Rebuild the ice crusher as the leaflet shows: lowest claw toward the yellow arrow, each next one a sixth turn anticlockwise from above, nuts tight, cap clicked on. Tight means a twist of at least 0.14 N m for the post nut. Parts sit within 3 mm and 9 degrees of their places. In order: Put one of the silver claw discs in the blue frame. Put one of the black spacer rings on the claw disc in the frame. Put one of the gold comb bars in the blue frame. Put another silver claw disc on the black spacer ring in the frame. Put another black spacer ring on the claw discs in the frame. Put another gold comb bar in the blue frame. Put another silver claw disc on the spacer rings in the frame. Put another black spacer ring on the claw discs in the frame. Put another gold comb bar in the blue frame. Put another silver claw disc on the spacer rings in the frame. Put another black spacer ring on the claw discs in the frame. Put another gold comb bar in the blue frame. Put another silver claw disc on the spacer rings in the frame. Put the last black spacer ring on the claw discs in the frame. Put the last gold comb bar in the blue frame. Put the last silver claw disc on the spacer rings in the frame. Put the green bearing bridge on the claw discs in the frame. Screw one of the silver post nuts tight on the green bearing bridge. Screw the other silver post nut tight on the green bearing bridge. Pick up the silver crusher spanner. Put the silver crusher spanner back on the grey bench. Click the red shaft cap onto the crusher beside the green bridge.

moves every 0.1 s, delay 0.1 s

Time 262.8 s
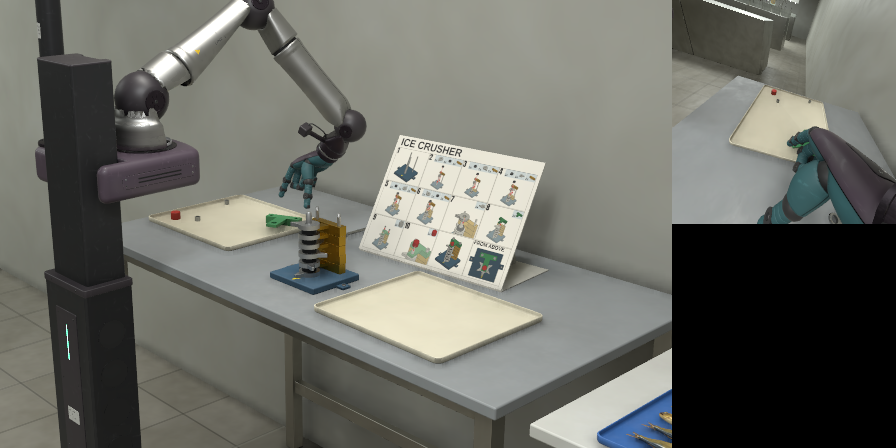C517 R475670864472593477438500578072t515488623i515606623m506544574r490540566l478539560e453556855

R485523567499474502500
R485523567498475502500
R486522566498477501500
R486521563499480501500
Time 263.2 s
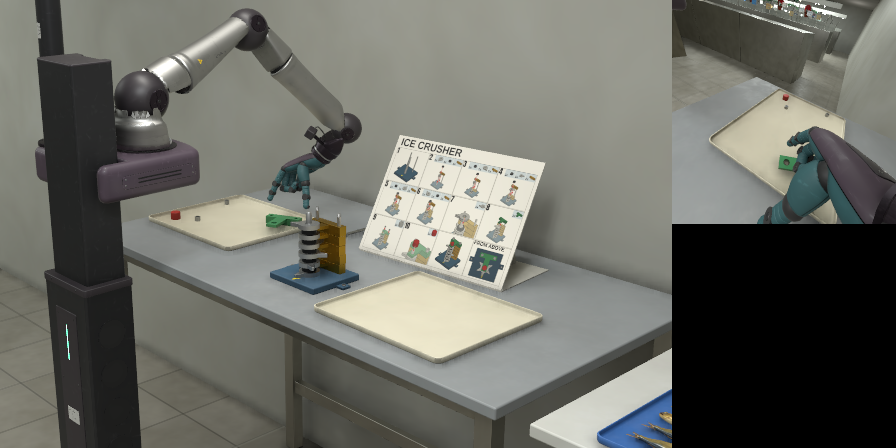C517 R471678888478592467416500555072t515488623i515606623m506544574r490540566l478539560e448571868

R488518553499485500500
R490514541500489500500
R494507523500494500500
R498503510
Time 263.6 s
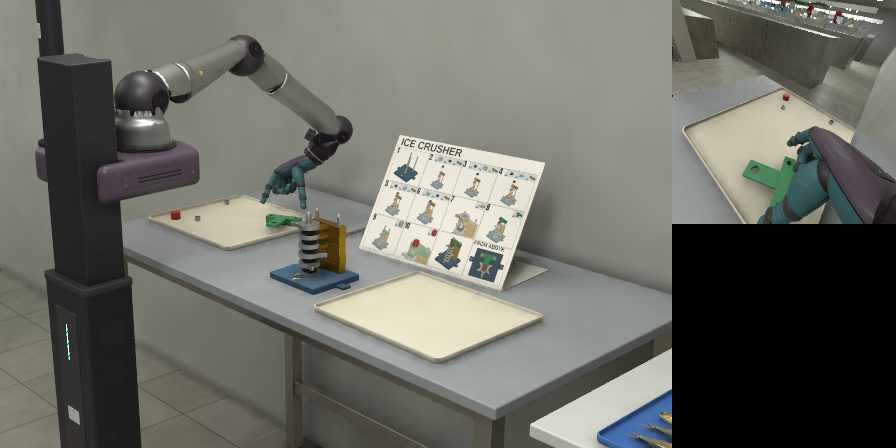C517 R467684904484591463409500541072t515488623i515606623m506544574r490540566l478539560e445585873

R500500501
hold
hold
hold
hold
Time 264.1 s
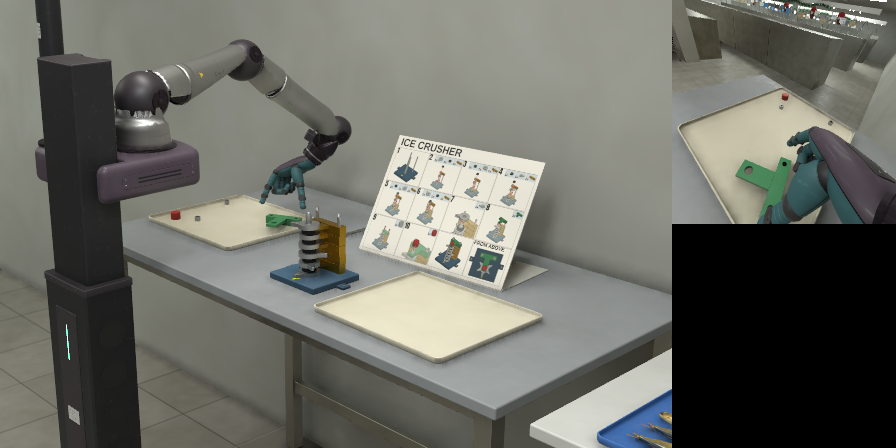C517 R467684905484591463409500541072t515488623i515606623m506544574r490540566l478539560e446586873

R501499498
R502499497
hold
hold
hold
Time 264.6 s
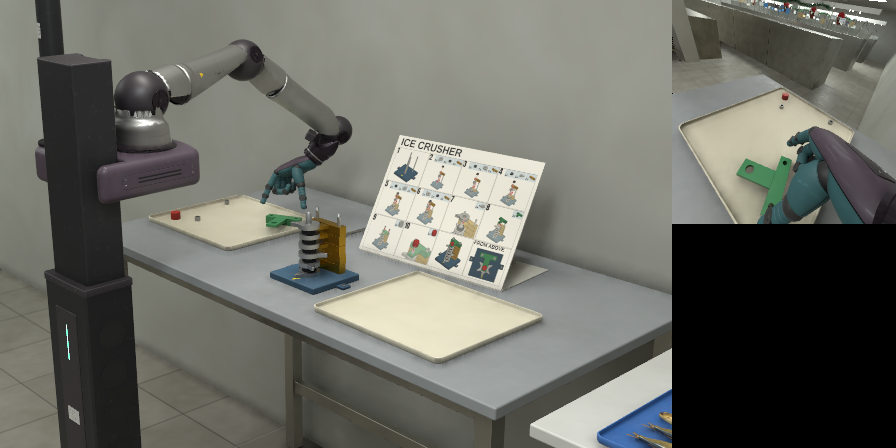C517 R468684904484591463409500541072t515488623i515606623m506544574r490540566l478539560e446586873

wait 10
R500508499
R500517498
R500524498
R500523498
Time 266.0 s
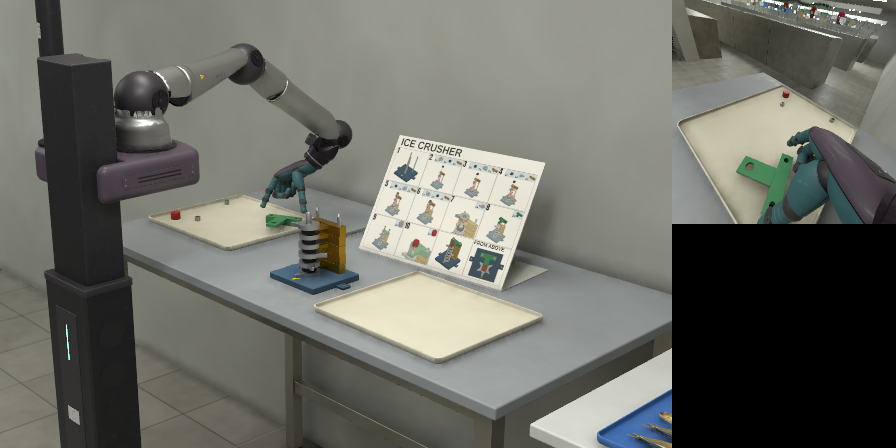C517 R468689904484591463409500541072t515488623i515606623m506544574r490540566l478539560e447590873

R499518499
R499512499
hold
R500502498
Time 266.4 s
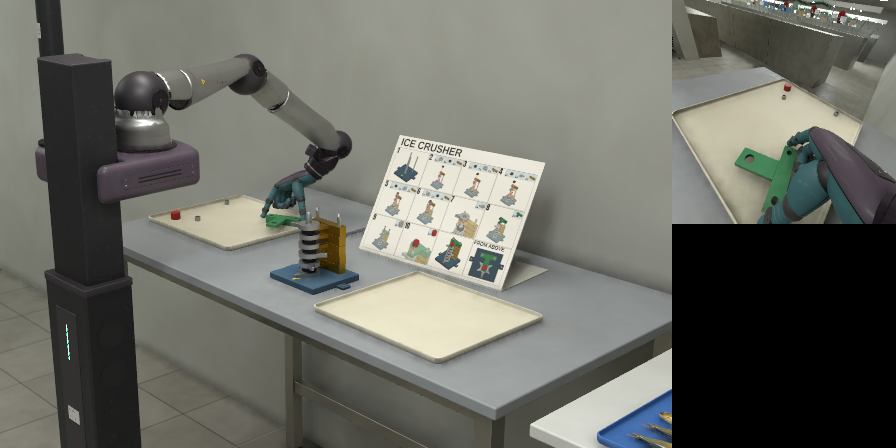C517 R468694904484591463409500541072t515488623i515606623m506544574r490540566l478539560e447595873

hold
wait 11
Rt500510502i500489502
hold
Rt500509501i500492501
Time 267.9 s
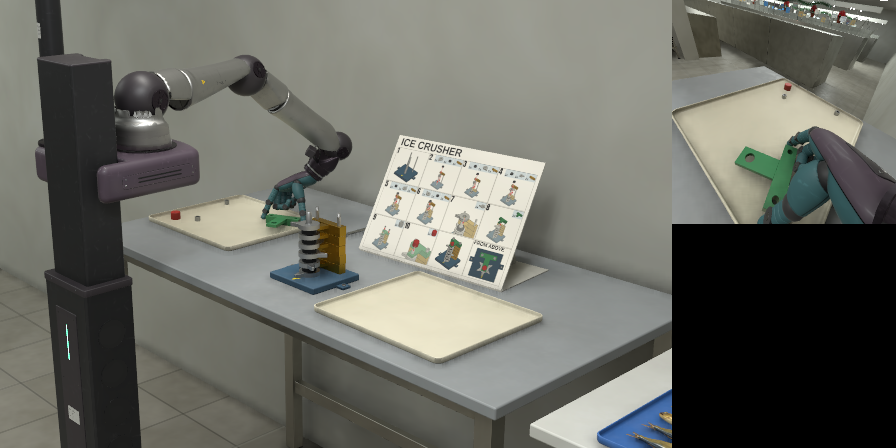C517 R468694904484591463409500541065t515492624i515601624m506544574r490540566l478539560e447595873

Rt500509502i500491502
Rt500520503i500480503m500500497r500500497l501500498
Rt500530503i501469503
Rt501532502i502468502m500500497r500500497l501500497
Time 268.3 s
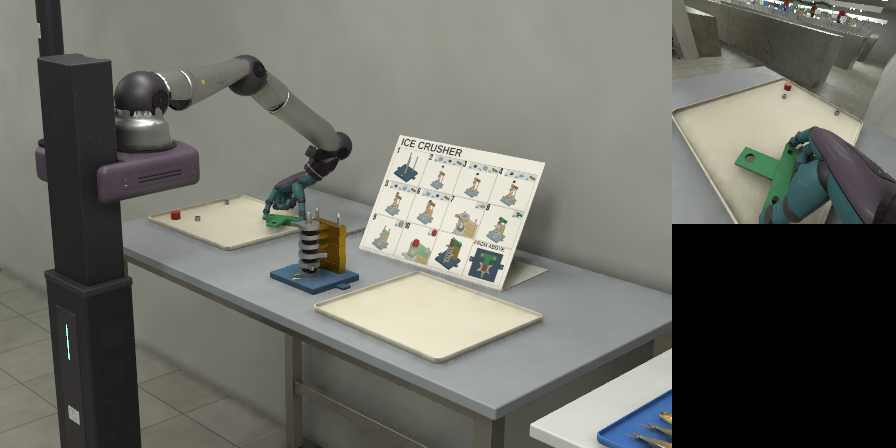C517 R468694904484591463409500541064t515493624i515600625m506544572r490540564l479539559e447595873

Rm500500497r500500497l501500497
Rm500500497r500500497
Rm500500497r500500497l500500498
Rm500500497r500500497l500500498
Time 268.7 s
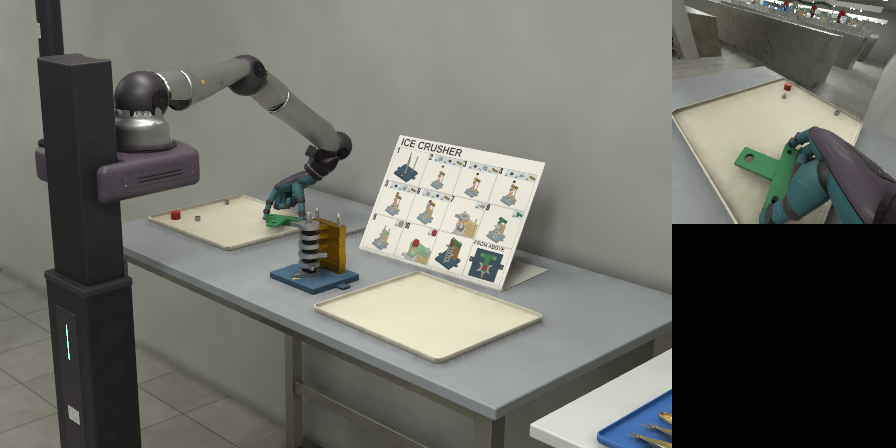C517 R468694904484591463409500541063t516494624i516599625m506544568r490540560l479539555e447595873

hold
R500498497m500500497r500501497l500501498
R501491493
R504483485m500500497l500501498e504479496
R509475471500502500500e505466493
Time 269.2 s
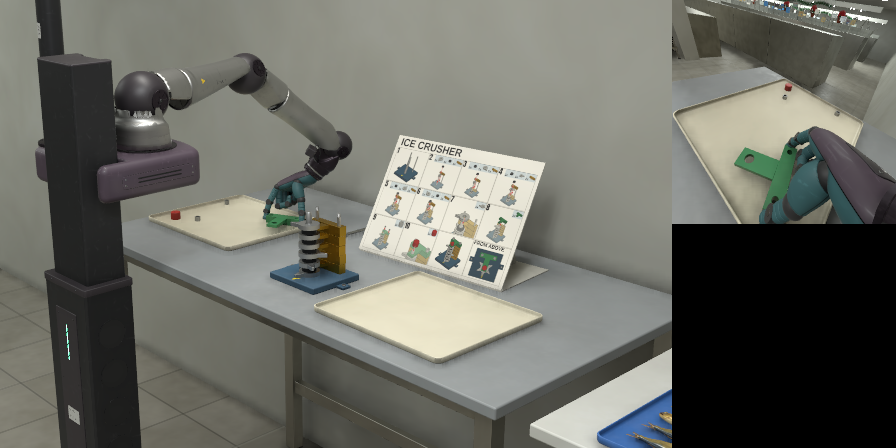C517 R468692902484591463409500541063t515494624i516599625m506544564r491541557l479540552e447592873

R514471457500504500500m500501499r499501499l500501499
R517470445500506500500
R519470439500506500500
R519470436500507500500r500502499
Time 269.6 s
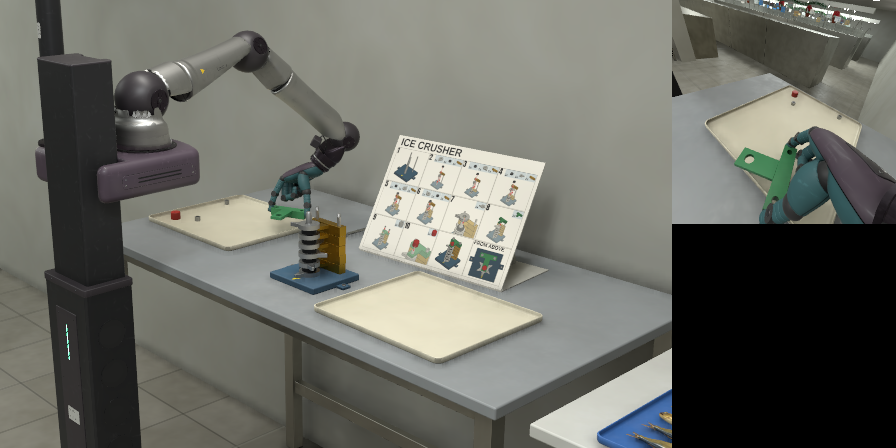C517 R473682885482592464411500546063t515494624i516599625m506545563r490542556l478541551e450577868

R520470436500508501500
R520470436500509501500
R520471436499509501500e516473472
R520471436499509500500
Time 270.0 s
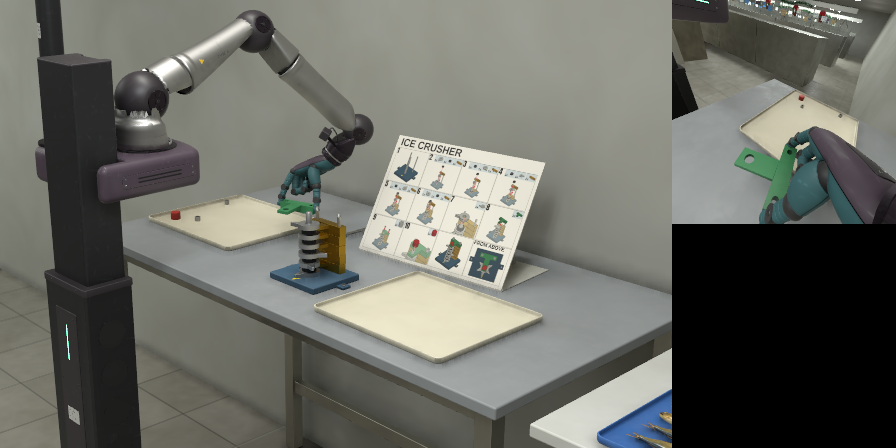C517 R480672863477592467417500555063t515494624i516599625m506545563r490543556l478541551e455565860

R519471436499508500500
R519470436500508500500
R519470436500508500500
R520471436500509500500
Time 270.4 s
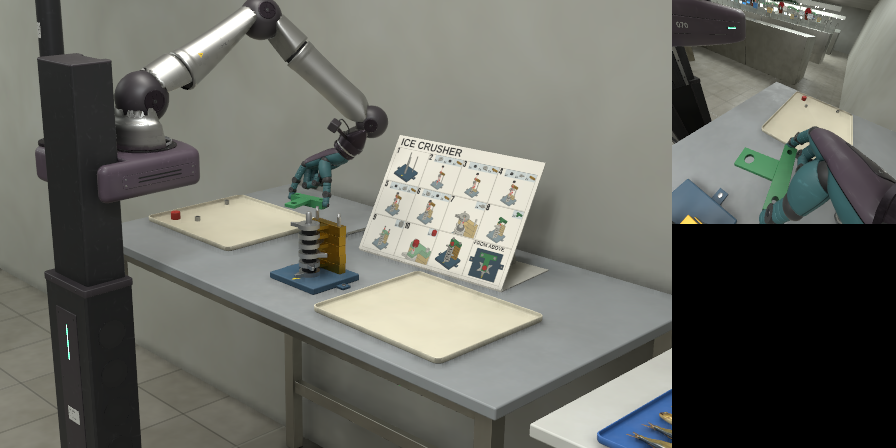C517 R487662840474592469423500564063t515494624i516599625m506545563r490543556l478541551e460557849

R519471437499508500500
R519472437499507500500
R517475441499506500500t502531502i500468502
R514487451500506500500
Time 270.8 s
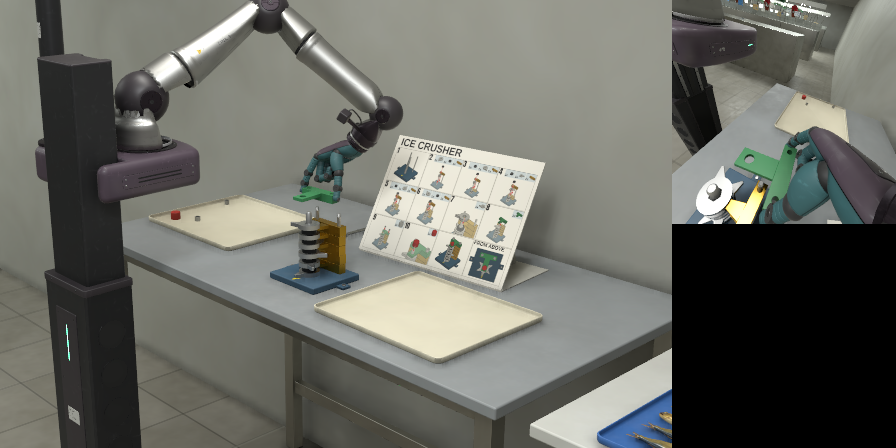C517 R494652818472591471429500571064t515494624i515599625m506545563r490543556l478541551e465554838

R510499464500505500500
R505504480
hold
hold
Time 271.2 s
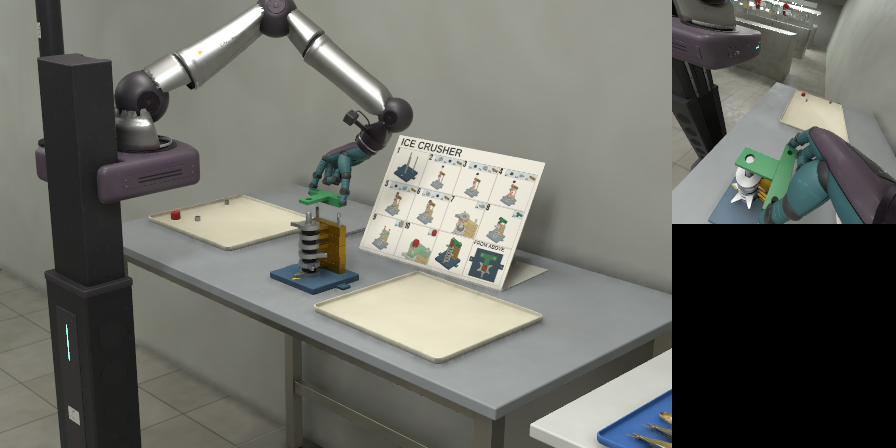C517 R497652809470591473433500574064t516493624i514599625m506545563r490543556l478541551e468556833

R499499500
hold
hold
R499502500499499501500
R498504501499499502500
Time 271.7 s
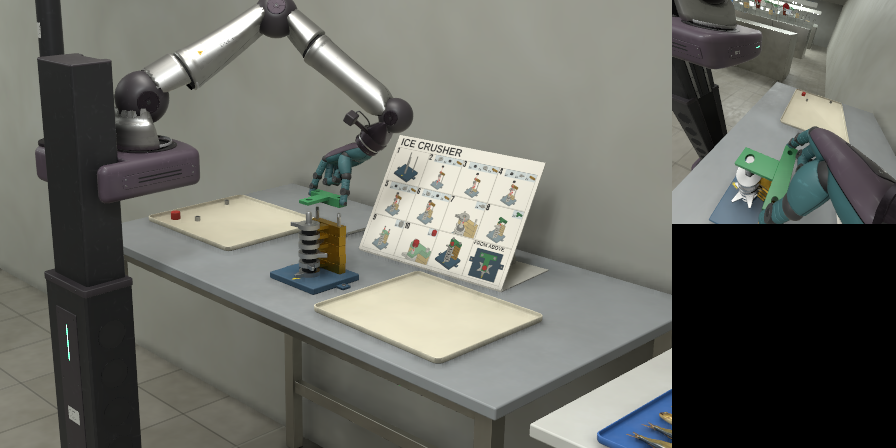C517 R497652809470591472432500574064t516493624i514599625m506545563r490543556l478541551e468556833

R498506501
R499506501
R499506500t500532502
R499506499
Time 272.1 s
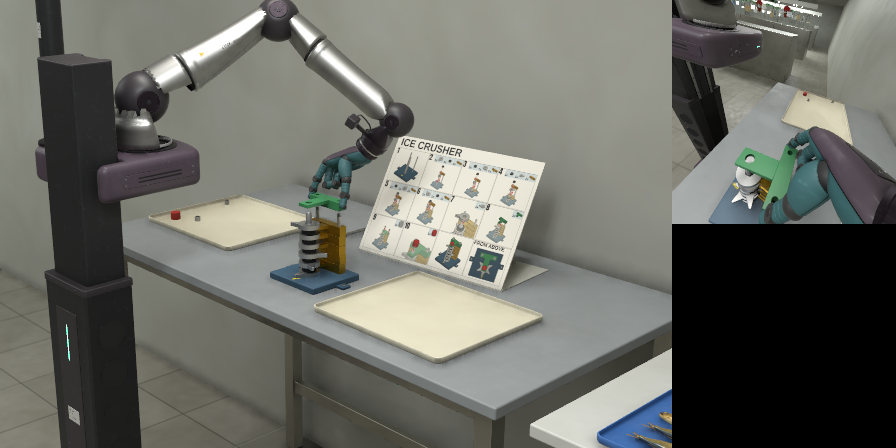C517 R497655809469591472432499573064t516493624i514599625m506545563r490543556l478541551e469558834

R499506499
R499505499e502502497
R499505500
R499504500
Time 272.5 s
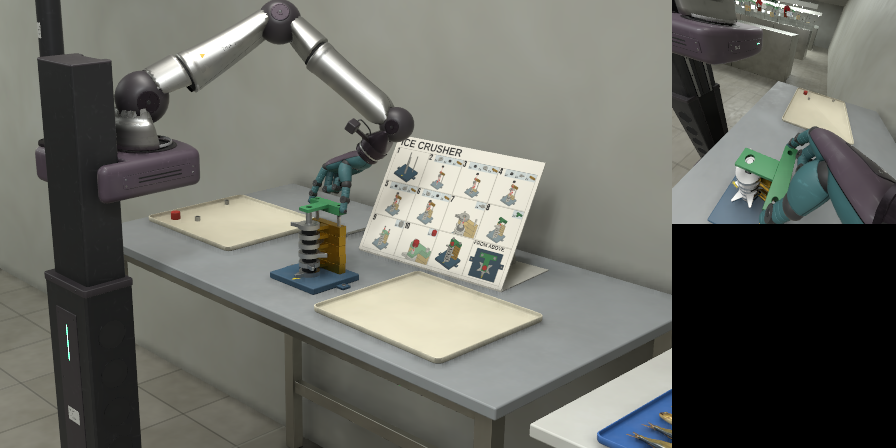C517 R497657809469591471432500573064t515493624i514599625m506545563r490543556l478541551e470559833

R499503500
hold
hold
hold
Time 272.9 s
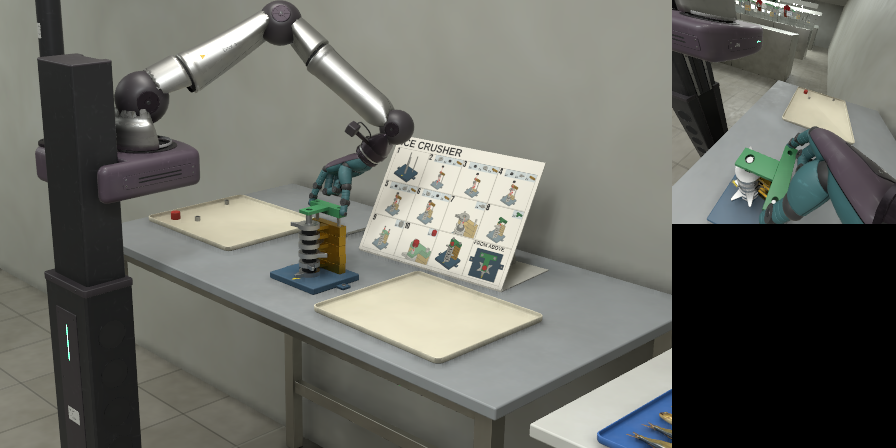C517 R497658809469591472432500573064t515493624i514599625m506545563r490543556l478541551e470560833

hold
hold
R498499500
R497499501
Rt500532502i503469502
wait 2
R499506500
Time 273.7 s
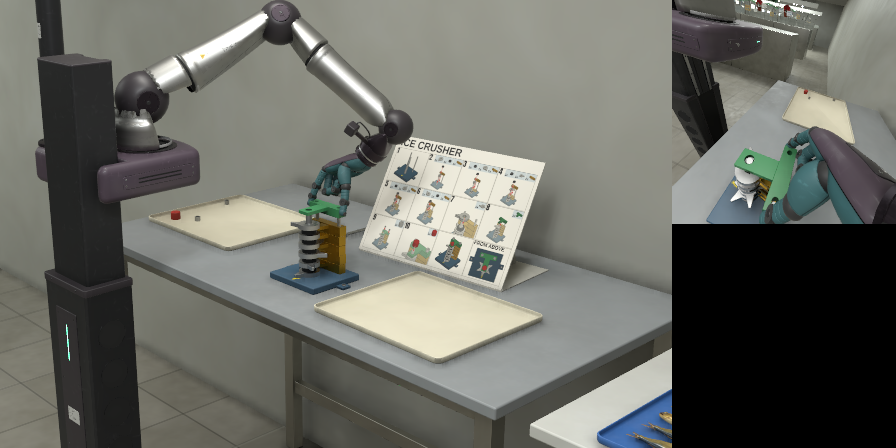C517 R497658809469591471432500573064t514493624i516599625m506545563r490543556l478541551e470559833

R499512500
R499515500
R498517500
R498516499
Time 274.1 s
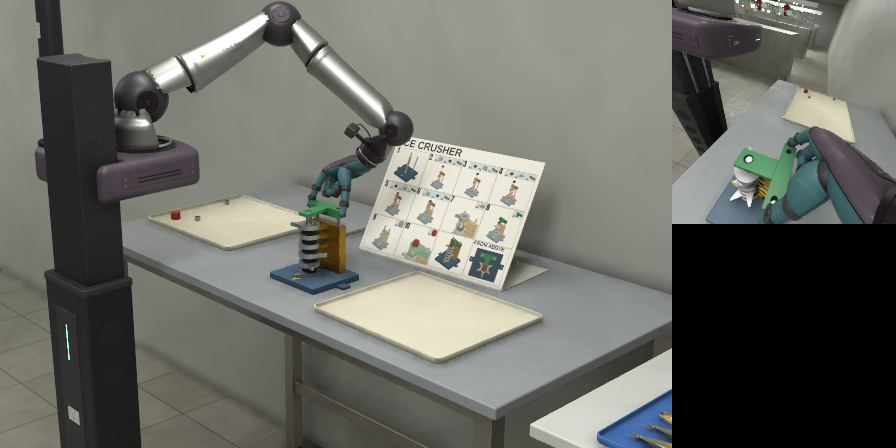C517 R497660810469591471432500573064t518492624i517599625m506545563r490543556l478541551e471561833

hold
Rt497533502i498469501
hold
hold
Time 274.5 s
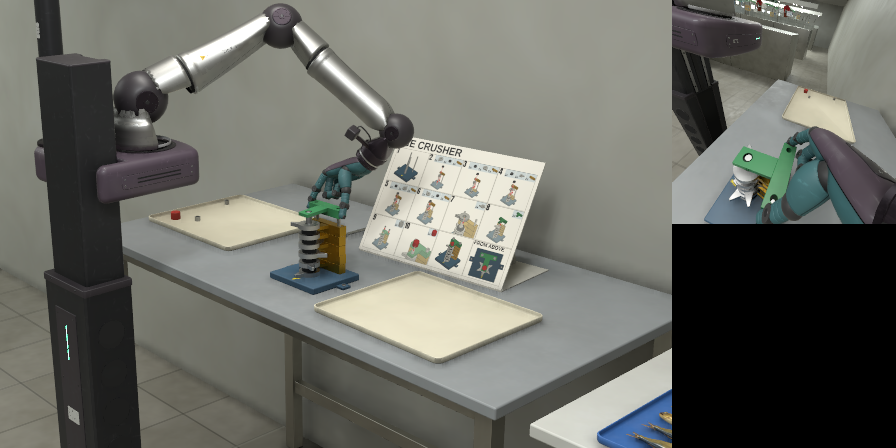C517 R497660810469591472432499573064t519492624i518599625m506545563r490543556l478541551e471562833

R498507499
R498503499
R499500499
R499498499500501499500
R499498499
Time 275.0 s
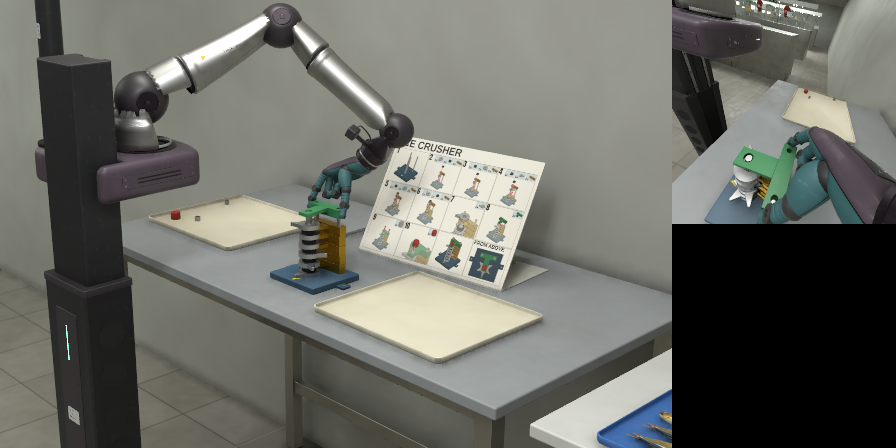C517 R497660810469591472432499573064t518492624i516599625m506545563r490543556l478541551e471561833

hold
hold
hold
R499497499
R499495499
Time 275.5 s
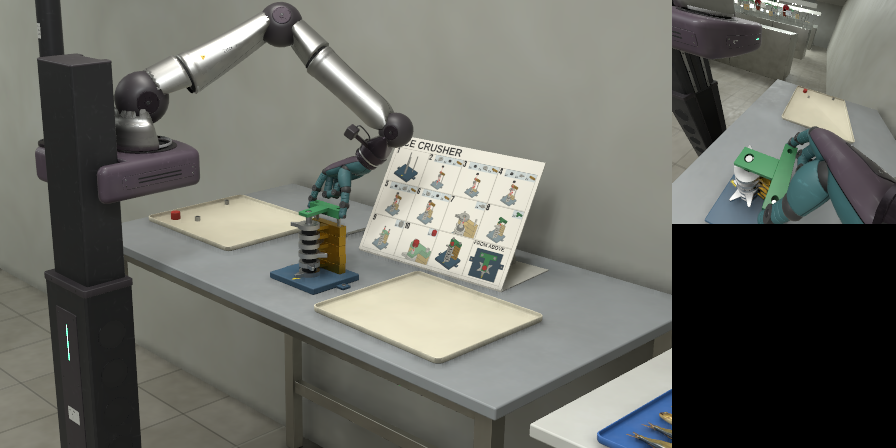C517 R497660810469591472432499574064t517492624i515599625m506545563r490543556l478541551e471560833

R499495499
hold
R499498500
hold
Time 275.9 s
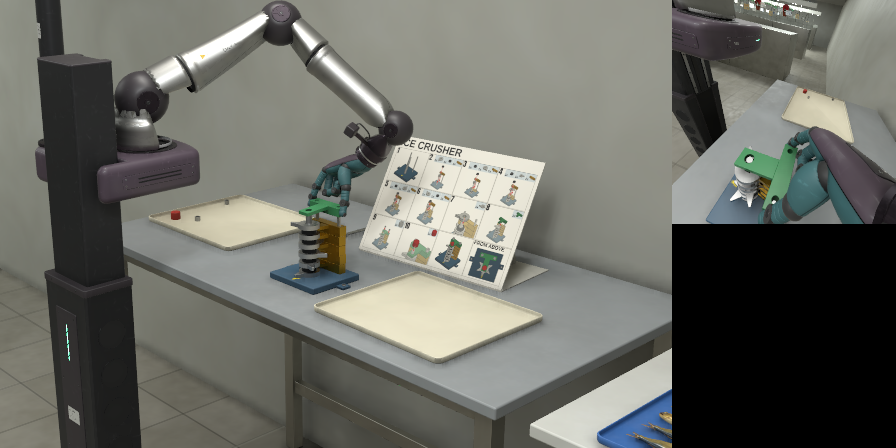C517 R497658809469591472432500574064t516493624i515599625m506545563r490543556l478541551e470560833

hold
R500500500498501502500
R500501500496501504500
R500503500496500504500t501532502
R500504500
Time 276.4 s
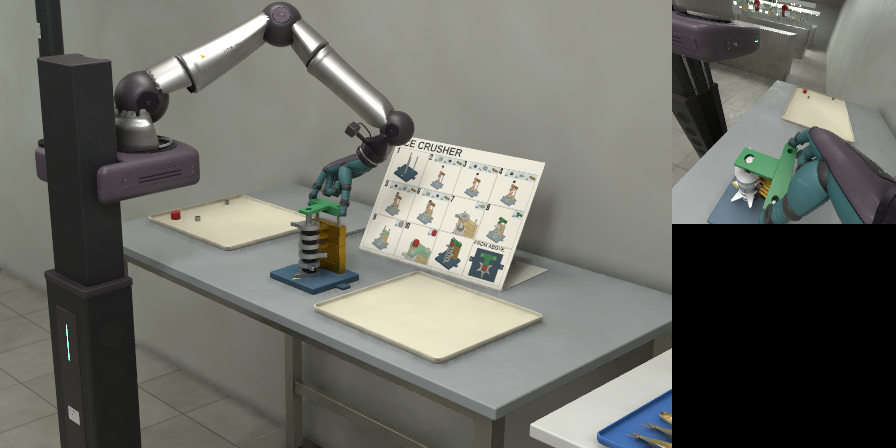C517 R497659809466589470433500574064t516493624i515599625m506545563r490543556l478541551e471562834

R499506500
R499507500
hold
hold
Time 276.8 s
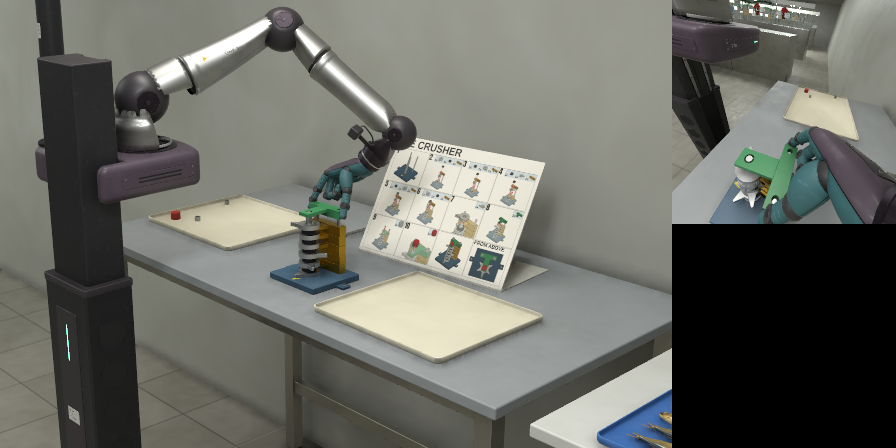C517 R497661809465588469433500574064t517493624i515599625m506545563r490543556l478541551e472564834

hold
hold
R499503499
R499506499
R499508500500501500500
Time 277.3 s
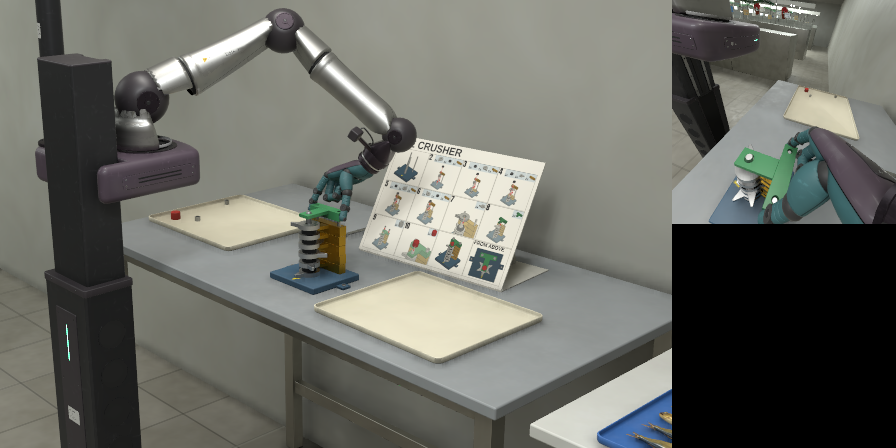C517 R497662809465588469433500574064t517493624i515599625m506545563r490543556l478541551e472565834

R499507500
R499505500
hold
hold
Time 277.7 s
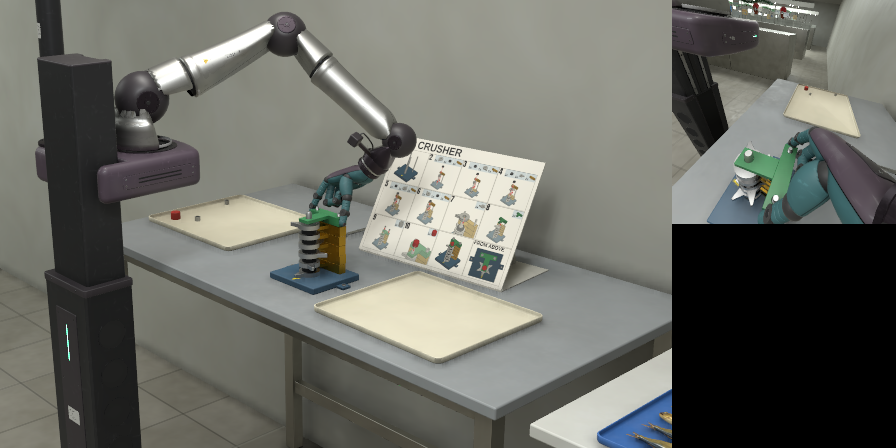C517 R497665809465588469433500574064t517493624i515599625m506545563r490543556l478541551e473566834

hold
Rt500524502i501476502
R499498500t500508502i500492502
R499497500t500499500i500501500
R499496499t500497500i500503500
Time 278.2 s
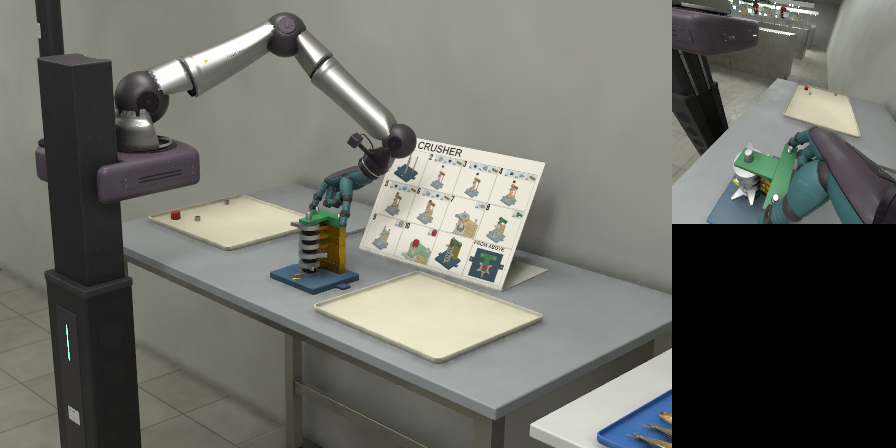C517 R497664809465588469433500574067t516490624i516601625m506545563r490543556l478541551e473566834

R499492499t500497499i500504499
R499486499t500497499i500505498m500499505r500498504l500499502
R499475500t499499500i500503499m500500506l500498505
R499466500i500503499m500500506r500498507l500499504
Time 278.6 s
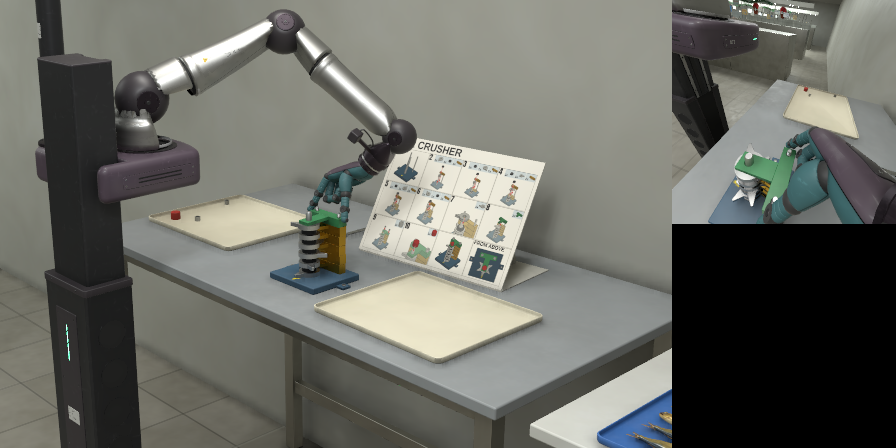C517 R497658809465588469433500574072t516487623i515604624m506545568r490541559l478540554e472563834

R499463500m500500506
R498468499m500499505r500500504l501500502
R498480499r500500502
Rr500500502
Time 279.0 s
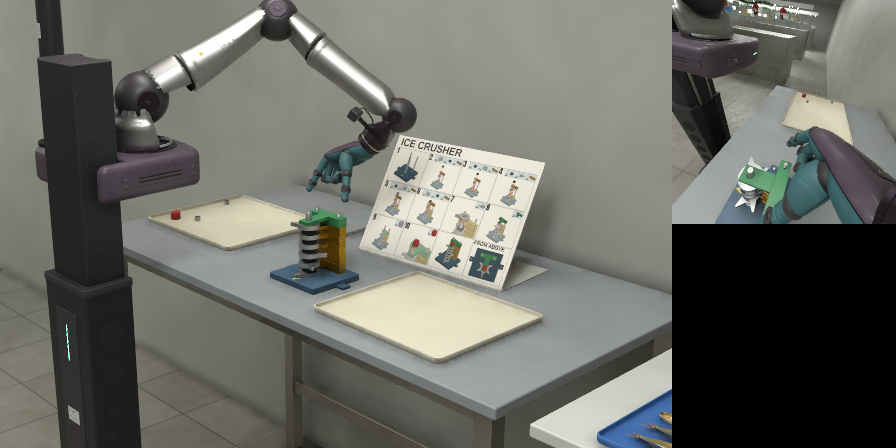C517 R497649809465588469433500574072t515487623i515606624m506544573r490541564l479540557e468556834

R499497500m500500501r500500502l500500502
hold
Rl500500502
R498500501t500511502i500495502
R493502507t500517502i500489502e497496502
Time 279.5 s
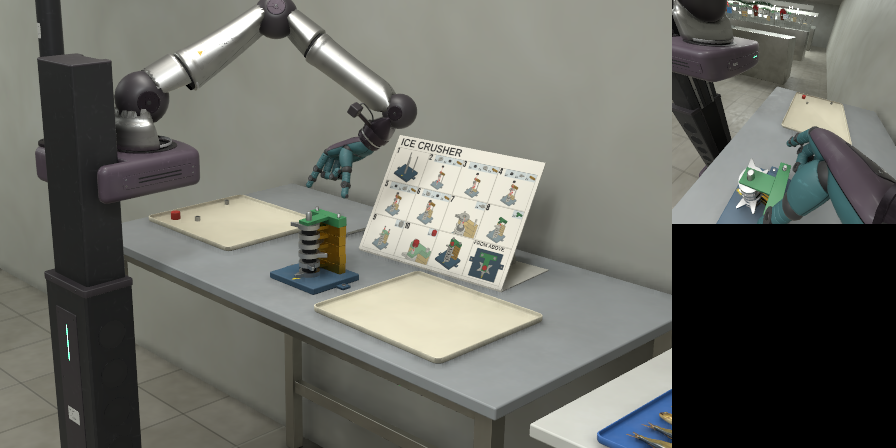C517 R497648809465588469433500574072t515488623i515605624m506544574r490541566l478540559e468556834

R486505515500499499500t500515501i500489501
R475509528501498498500t500511500i500488500
R465513538502496497500t499510500i499490500
R458516547504495497500t499514500i499488500
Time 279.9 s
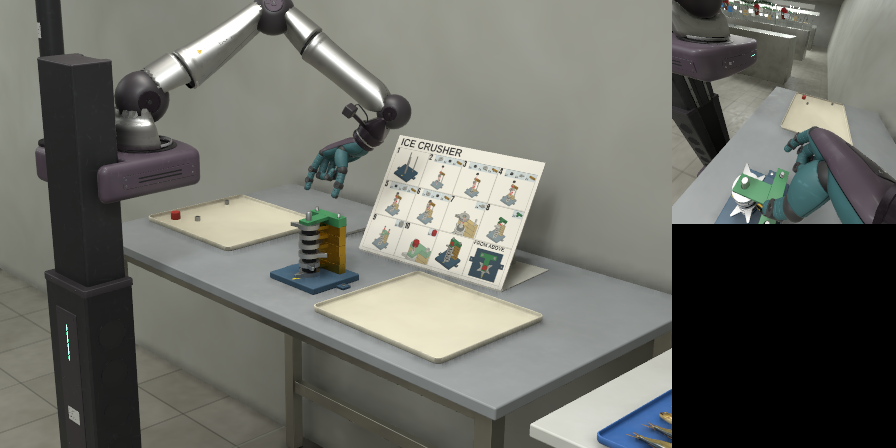C517 R491651816467589469432500573046t516506625i515591625m506544574r490541566l479540559e463553839

R454517550505494496500t500512500i500488500
R453518552505493495500t500510500i500489500
R453518552505492495500t500508500i500488500
R453517552506492495500t500508500i500489500
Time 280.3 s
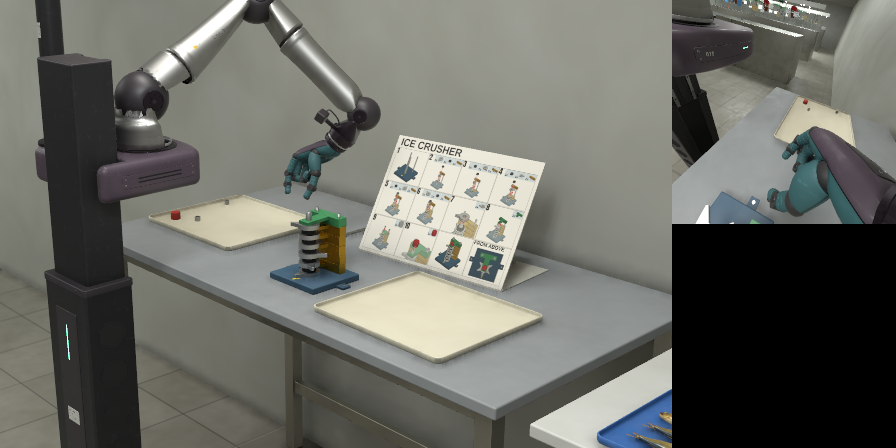C517 R474658837475592471426500567023t515521625i515574626m506544574r490541566l479540559e452547849

R452517552507492495500t501502499i501495499e470488517
R452517552508492495500t501512497i502487497m500500498r500500498l500500498
R452518552508491495500t500503499i500495499m500499500r500499500l500499500
R453518551508491495500t501512497i501488497m500500498r500500498l501500499
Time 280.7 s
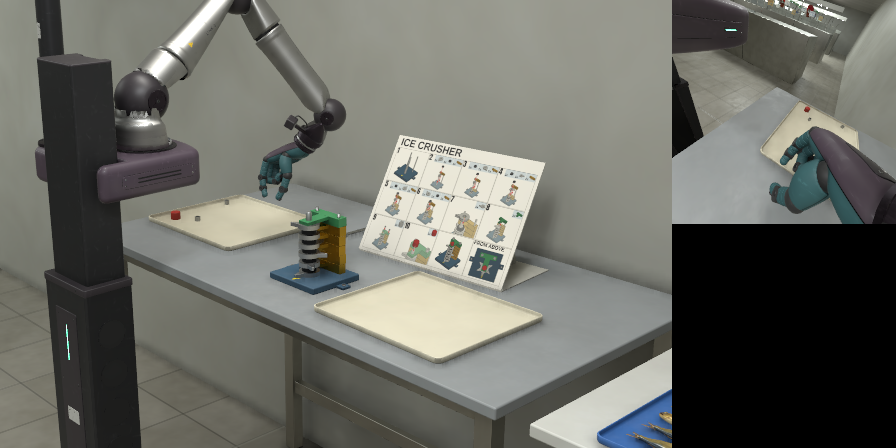C517 R459664853482595476420500560009t516529623i516563624m506544573r490541565l478540558e441544855

R453518551508491495500t500497501i499504501m500500501r500500501l501500501
R454518551508491495500t500504499i500497499m500501500r500501500
R453518551508491495500t499494502i499507502m500500502r500500502l500500501
R454518551508491496500
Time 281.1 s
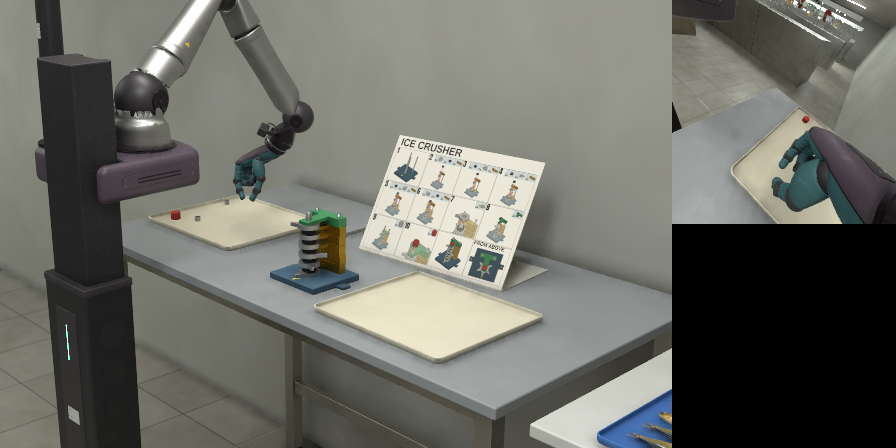C517 R443671873491598483413500550005t516532623i516561624m507544573r490541565l479539559e432544862

R453518551508491496500
R454518551508492497500
R454518551508492497500
R455517550507493497500
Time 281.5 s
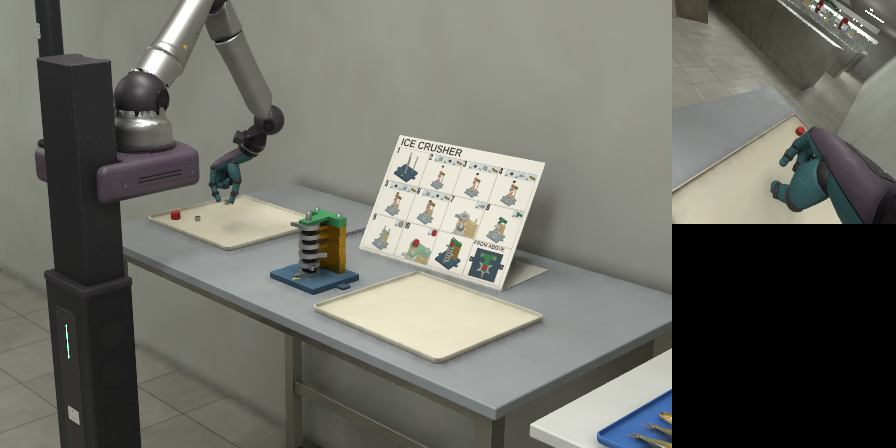C517 R425678894497600493408500539012t515528624i515566625m507544575r490540566l479539559e423547869

R457516548507494498500e482515517
R463514541506495498500e486515514
R471511532
R483506519
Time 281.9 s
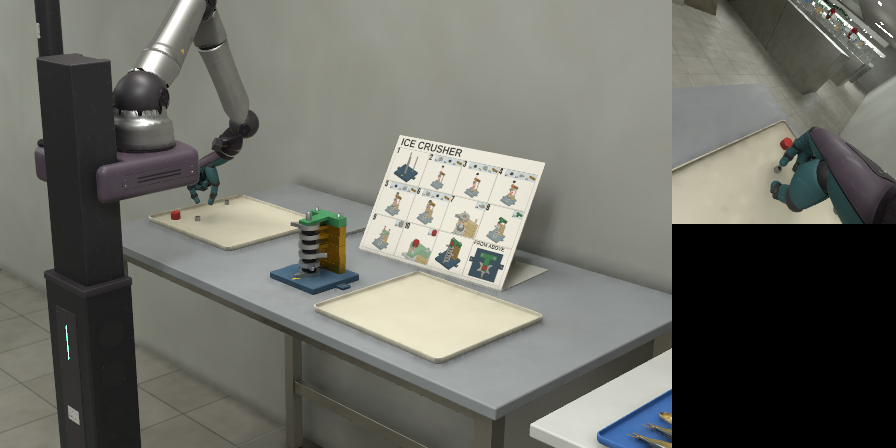C517 R411684910500600499406500533012t515527624i515566625m507544575r490540566l479539559e417553874

R492502507
R498500500501500500500
hold
hold
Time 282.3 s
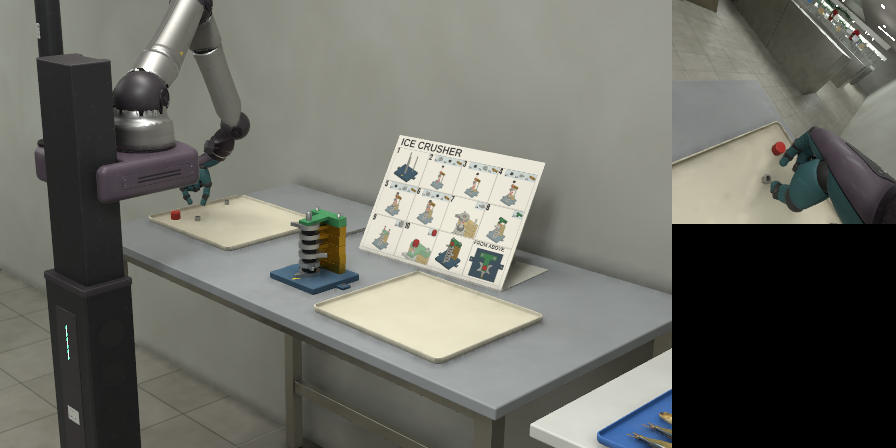C517 R409685912500600500406500533012t515527624i515566625m507544575r490540566l479539559e416554875

hold
hold
R501499498
hold
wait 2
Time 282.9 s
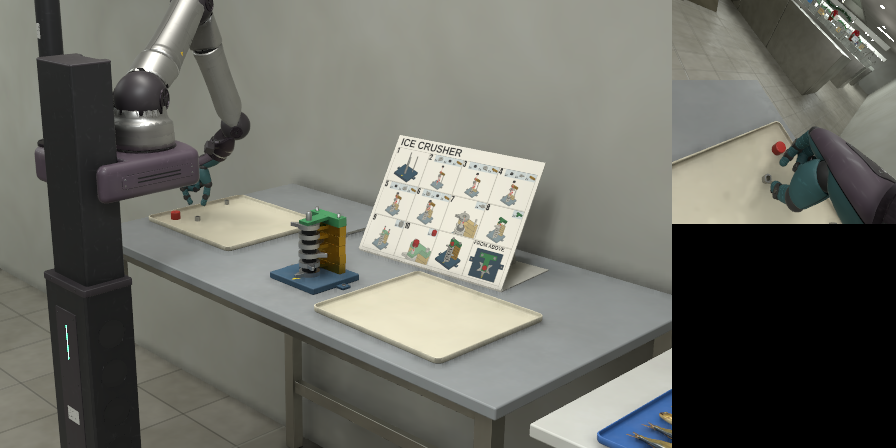C517 R410685912500600500406500533012t515527624i515566625m507544575r490540566l479539559e417553875

R501508498500497500500
R501517498500495500500
R501524498500495500500
R500523499
R500518499
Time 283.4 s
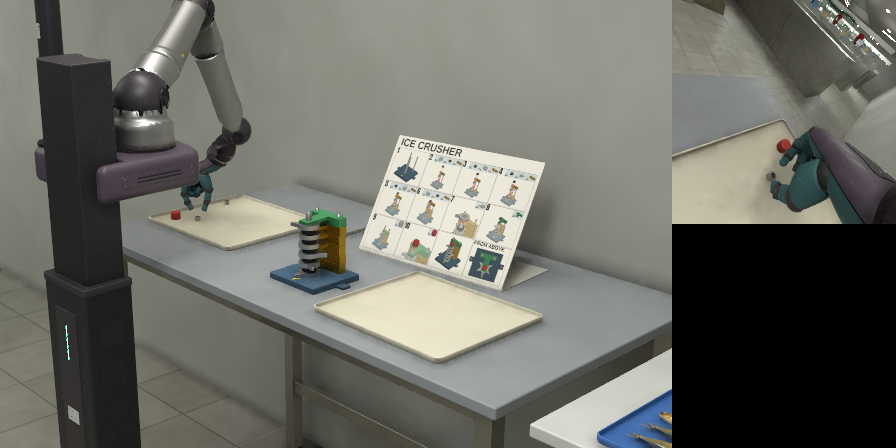C517 R410691912500600500404500528012t515527624i515566625m507544575r490540566l479539559e418560878

R500512499
hold
hold
R500500498
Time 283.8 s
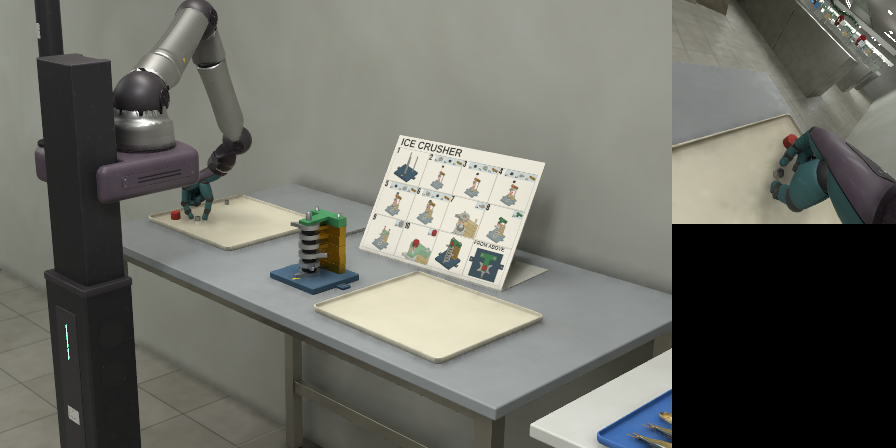C517 R410695912500600500404500528012t515527624i515566625m507544575r490540566l479539559e418563879

hold
hold
Rt500506500i500496500
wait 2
Rt500505500i500496500
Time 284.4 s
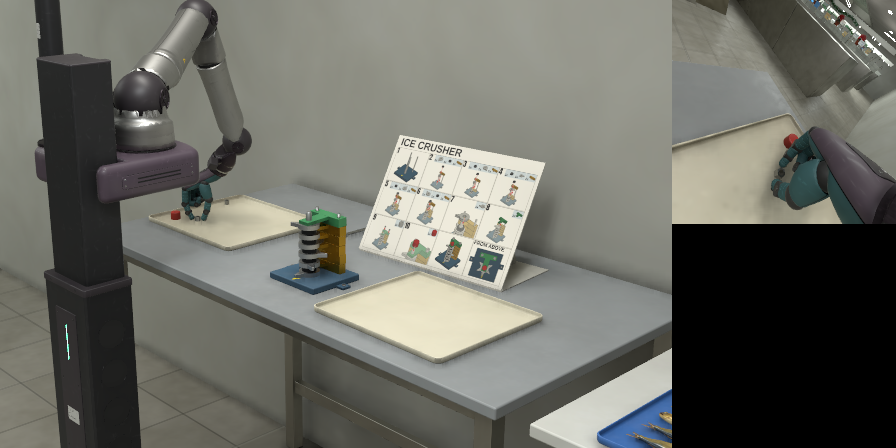C517 R410695912500600500404500528005t515533624i516562625m507544575r490540566l479539559e418563879

Rt500504500i500496500
Rt500504500i500496500
Rt500503499m500500499r500500499
Rt501509497i501491497m500500497r500500498l500500498
